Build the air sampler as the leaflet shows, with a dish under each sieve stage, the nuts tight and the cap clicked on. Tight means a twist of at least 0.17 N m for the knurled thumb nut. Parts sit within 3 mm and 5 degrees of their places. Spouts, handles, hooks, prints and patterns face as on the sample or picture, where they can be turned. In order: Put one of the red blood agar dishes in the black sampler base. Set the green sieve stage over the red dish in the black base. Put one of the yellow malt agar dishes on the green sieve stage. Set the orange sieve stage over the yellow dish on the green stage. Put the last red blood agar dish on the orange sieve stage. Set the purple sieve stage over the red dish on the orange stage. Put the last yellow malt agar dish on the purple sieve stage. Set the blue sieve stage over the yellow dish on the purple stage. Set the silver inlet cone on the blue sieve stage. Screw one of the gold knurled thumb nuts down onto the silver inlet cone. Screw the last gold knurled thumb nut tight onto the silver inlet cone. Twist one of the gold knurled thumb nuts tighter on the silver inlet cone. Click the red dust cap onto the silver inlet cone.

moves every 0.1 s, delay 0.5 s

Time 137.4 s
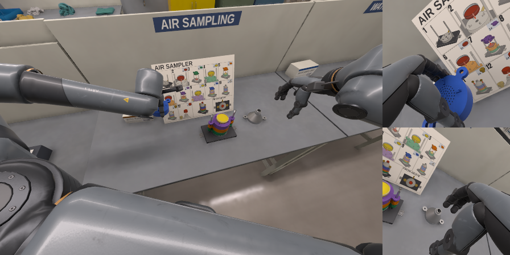C555 R581579328500600501503499600070t517503623i528590624m506590625r487540567e624531223 L466604352499600500533501406081t516503625i528405627m506407625r486458556e393530297

L554490495500514499500
L554489496500514500500
L554490496500514500500
L552494496500513499500e538501512
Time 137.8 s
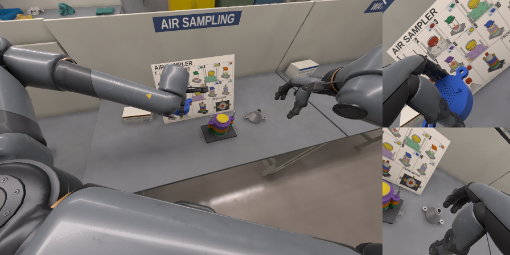C555 R581579328500600501503499600070t517503623i528590624m506590625r487540567e624531223 L490600350499600500513501401081t517503625i528405627m506407625r486458556e406530310

L546500496500512499500e535502509
L534509497501509499500e527505506
L521518498501505499500
L509520499500502500500
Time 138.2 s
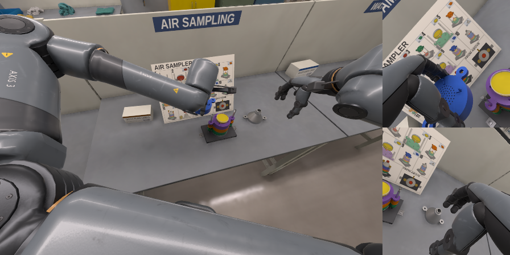C555 R581579328500600501503499600070t517503623i528590624m506590625r487540567e624531223 L514596348499600500492500400081t517503625i528405627m506407625r486458556e422529318

L501516500500501500500
L499508500
L499502500
hold
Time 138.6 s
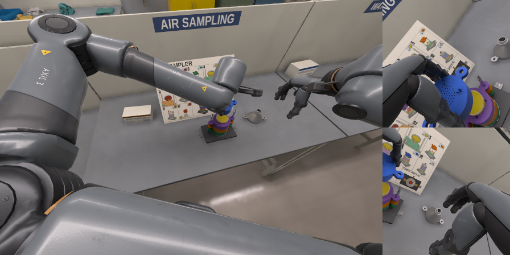C555 R580579328500600501503499600070t517503623i528590624m506590625r487540567e624531223 L534596346499600500474500403081t517503625i528405627m506407625r486458556e437530322

hold
L500499500500500499500
L500501500499499497500
L500503499499499495500
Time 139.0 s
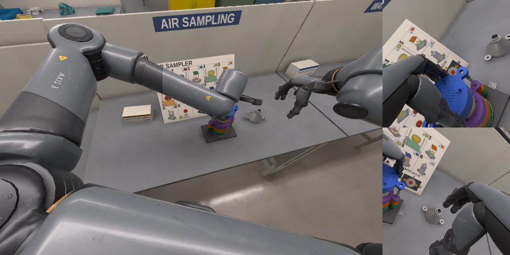C555 R581579328500600501503499600070t517503623i528590624m506590625r487540567e624531223 L537603346499600500472500404081t517503625i528405627m506407625r486458556e440534323

L500505499500500496500
L500505499500500498500
L500505500
L500505500
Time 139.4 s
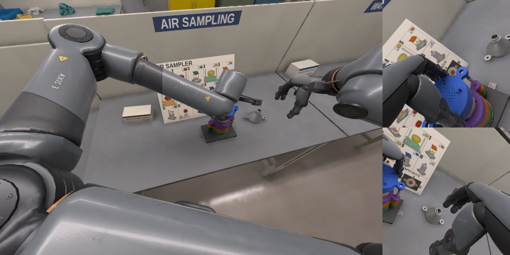C555 R581579328500600501503499600070t517503623i528590624m506590625r487540567e624531223 L537603346500600500472500404081t517503625i528405627m506407625r486458556e440534323

L500505500
L500503500
L500501499
hold
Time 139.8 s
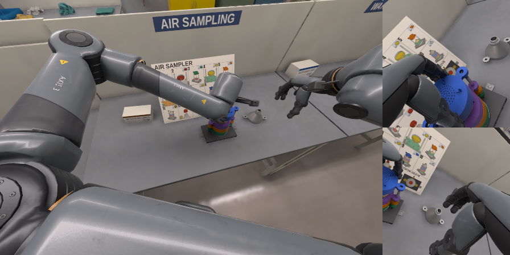C555 R581579328500600501503499600070t517503623i528590624m506590625r487540567e624531223 L537605346505600500473501404081t517503625i528405627m506407625r486458556e438536323

Lt501485502i500505501
hold
L500503500
L500509500
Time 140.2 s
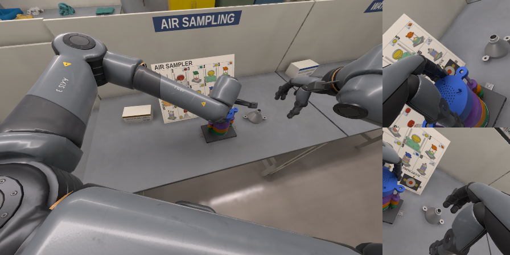C555 R581579328500600501503499600070t517503623i528590624m506590625r487540567e624531223 L537607346505600500473501404081t517503625i528405627m506407625r486458556e438538324

L500513500
L500513500e501505501
L499511500e503503500
L499509500
L500504500
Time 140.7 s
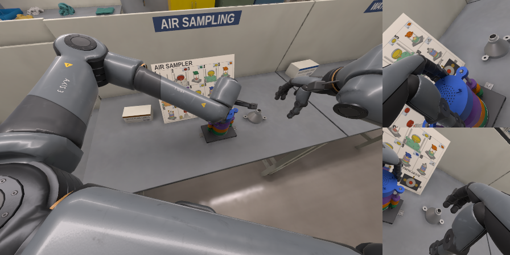C555 R581579328500600501503499600070t517503623i528590624m506590625r487540567e624531223 L537609346505600500473501404081t517503625i528405627m506407625r486458556e438538324

hold
L500500499
hold
hold
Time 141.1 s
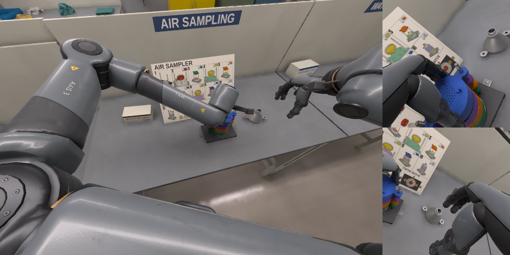C555 R581578328500600501503499600070t517503623i528590624m506590625r487540567e624530223 L537614346505600499473501404081t517503625i528405627m506407625r486458556e439540324

hold
Rt500504500i500496500m500497500 Lt500490502i500503501m500509500
Rt500506500i499494500m500495500 Lt500497501i500501500m500503500
Rm500495500 L500499500t500501500i500499500m500499500
Rt500505500i500495500m500495500 Li500498500m500498500
Rt500504500m500498500 Lt501500500i500497499m500498500
Rt500515499i499492500m500493499r500500498 L499499500t500501500i500497499m500498500
Rt500503500i500498500m500498500r500500499 L499493500m500497500
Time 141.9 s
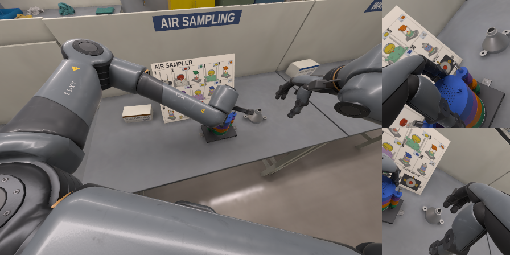C555 R581578328500600501503499600069t517504623i527589624m506590625r487540567e624531223 L537614346505600500473501404082t517504624i528405627m506407625r486458556e439541324

R500501501500501500500t500498500i500501500r500500501 L497484500i500499500
R501505505500502500500r500500501 L492474500500502500500t500501500i500498500m500493500r500501504
R503510510500502500500m500501500 L485466500500503501500t500502499i500498499r500501505
R505516516500504500500 L476461499500505501500i500497499m500495499r500501505e471475490
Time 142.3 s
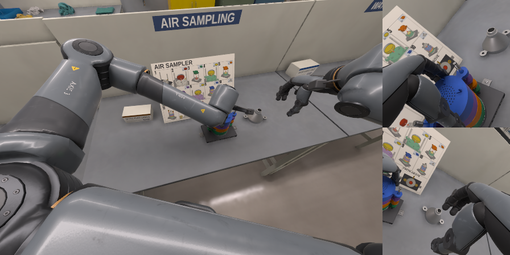C555 R581578328500600501503499600056t517510623i527583624m506584625r487540567e624531223 L537614346505600500473501404086t517506624i528404626m506405625r486458556e439540324

R506522523500506500500 L469458499500506501500t500501500i500496499r500501506e464473485
R507527529500507500500 L466457500500507502500t500501500r500501505e462475481
R509531532500508500500 L466458500500507502500i500496499r500501504e461476477
R510534534500508499500 L466457499500507502500r500500502
